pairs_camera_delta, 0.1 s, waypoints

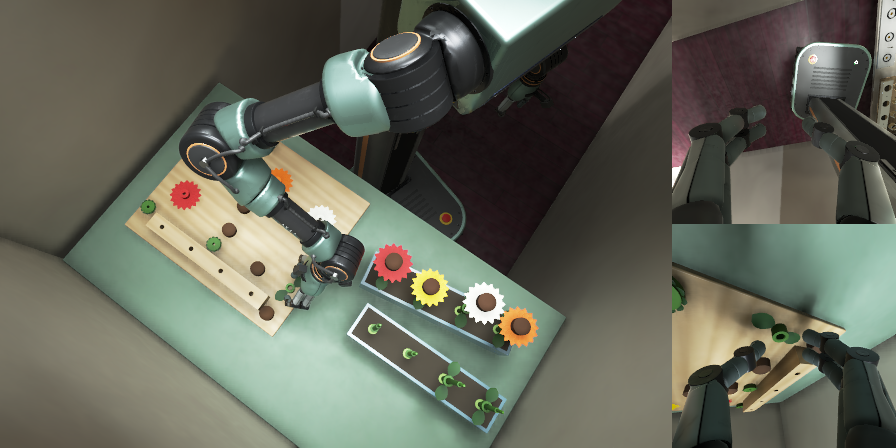R -95 143 1115, -46 34 82, -6 91 -41, 41, tips 0 -29 146, 12 28 147, -12 28 146. L 468 -316 1307, 2 24 97, -79 60 -13, 39, tips 0 29 145, 12 -28 147, -12 -28 147. Base. Camera 1168, 1 -25 -97

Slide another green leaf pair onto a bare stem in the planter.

R: position x=-7 y=+1 z=+8 rotation rx=+0.0 ry=+0.0 rz=-0.1 grip=-12 thumb thumb_x=+0 thumb_y=+9 thumb_z=+0 index index_x=+0 index_y=-9 index_z=+0 middle middle_x=+0 middle_y=-8 middle_z=+0 | L: position x=+1 y=+1 z=+0 rotation rx=-0.4 ry=+0.2 rz=-0.1 grip=+1 thumb thumb_x=+0 thumb_y=+1 thumb_z=+1 index index_x=+0 index_y=+0 index_z=+0 middle middle_x=+0 middle_y=+0 middle_z=+0 | base forward=+0 left=+0 turn_left=+0.0
